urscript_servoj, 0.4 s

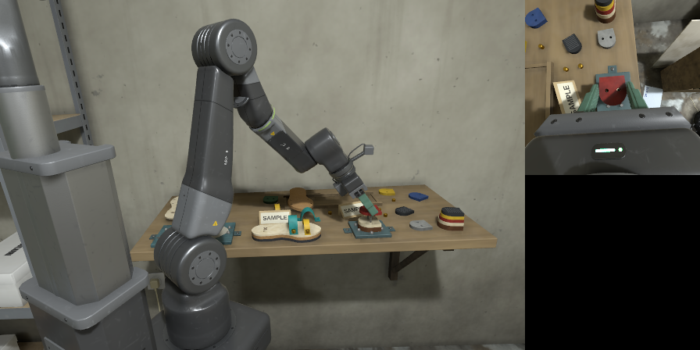R joints 19 25 107 -50 30 83, 496 -276 77, 27 -50 -82, -88 -48 0, 50. Torso joints 331. Base. Camera -356 -433 461, 82 48 -32, 49 -87 -6
servoj([0.3243, 0.4357, 1.8685, -0.8691, 0.5306, 1.4460])
rq_move(139)
set_torso([0.331])
set_base([0.000, 0.000, 0.0000])

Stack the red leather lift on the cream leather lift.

servoj([0.3391, 0.4780, 1.9038, -0.9810, 0.4755, 1.5614])
rq_move(162)
